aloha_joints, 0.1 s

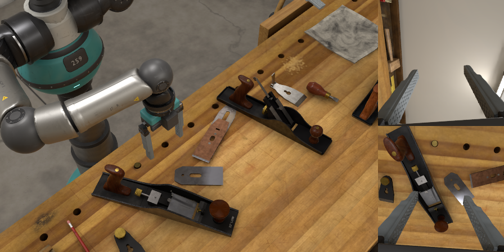R joints 98 16 -85 90 98 -97 75, 400 17 185, 0 0 -100, 0 100 0, 80. L joints 16 130 -26 103 45 8 2, 482 453 430, 98 -3 -18, 18 19 96, 80. Torso joints 271. Camera 927 -350 1080, -46 39 -79, 68 73 -4
[0.285, 2.262, -0.449, 1.795, 0.779, 0.131, 0.029, 1.00, 1.718, 0.282, -1.492, 1.575, 1.715, -1.688, 1.307, 1.00, 0.271]

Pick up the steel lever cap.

[0.460, 2.155, -0.594, 1.764, 0.529, 0.288, 0.021, 1.00, 1.719, 0.282, -1.492, 1.576, 1.715, -1.688, 1.307, 1.00, 0.270]
